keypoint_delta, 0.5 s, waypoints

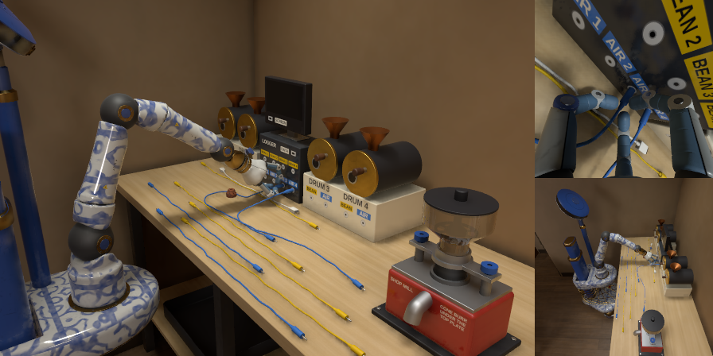R 25 558 1453, 66 64 41, 71 -34 -62, 17, tips 0 -17 132, 14 8 132, -14 8 132. Base. Camera 599, 0 34 94, 100 1 0

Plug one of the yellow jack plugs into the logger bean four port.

R497498498497502504503499498t500498500i503502501m498501500 B500500500
